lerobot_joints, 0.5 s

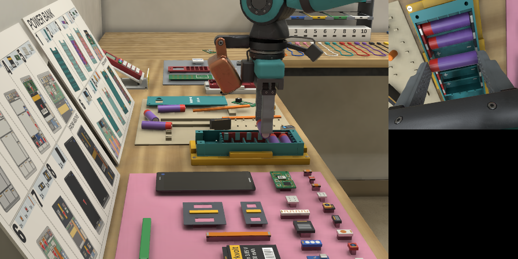R joints 19 6 101 0 73 -32, 672 -211 890, 0 0 -100, -22 98 0, 64. Camera 605 818 1208, 18 -93 -31, -98 -19 1
{"j1.pos": 19.0, "j2.pos": 5.8, "j3.pos": 100.5, "j4.pos": -0.1, "j5.pos": 73.5, "j6.pos": -31.7, "grip.pos": 58}

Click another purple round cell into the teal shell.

{"j1.pos": 18.9, "j2.pos": 5.8, "j3.pos": 101.0, "j4.pos": -0.1, "j5.pos": 73.0, "j6.pos": -32.3, "grip.pos": 49}
